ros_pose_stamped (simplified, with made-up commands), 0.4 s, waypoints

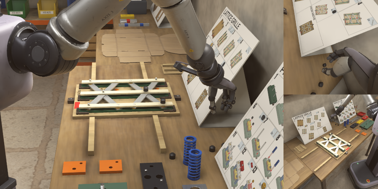R 393 -471 86, 0 0 -100, 88 -48 0, 27, tips 12 20 105, 20 59 105, 5 59 106, -8 33 55. Base. Camera -737 -766 628, 83 39 -40, 43 -90 1
pose: {position: {x: 0.3929, y: -0.4714, z: 0.0864}, orientation: {x: -0.860, y: -0.511, z: -0.001, w: 0.002}}
gripper: {position: 0.0269}
thumb: {thumb_x: 0.0123, thumb_y: 0.0196, thumb_z: 0.1048}
index: {index_x: 0.0197, index_y: 0.0590, index_z: 0.1051}
middle: {middle_x: 0.0054, middle_y: 0.0591, middle_z: 0.1057}
ring: {ring_x: -0.0083, ring_y: 0.0335, ring_z: 0.0554}
base: {forward: 0.0000, left: 0.0000, turn_left: 0.000}

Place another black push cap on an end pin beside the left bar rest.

pose: {position: {x: 0.4117, y: -0.5156, z: 0.0464}, orientation: {x: -0.865, y: -0.502, z: 0.002, w: 0.002}}
gripper: {position: 0.0271}
thumb: {thumb_x: 0.0132, thumb_y: 0.0203, thumb_z: 0.1048}
index: {index_x: 0.0197, index_y: 0.0582, index_z: 0.1051}
middle: {middle_x: 0.0054, middle_y: 0.0592, middle_z: 0.1057}
ring: {ring_x: -0.0083, ring_y: 0.0334, ring_z: 0.0549}
base: {forward: -0.0003, left: -0.0006, turn_left: 0.001}
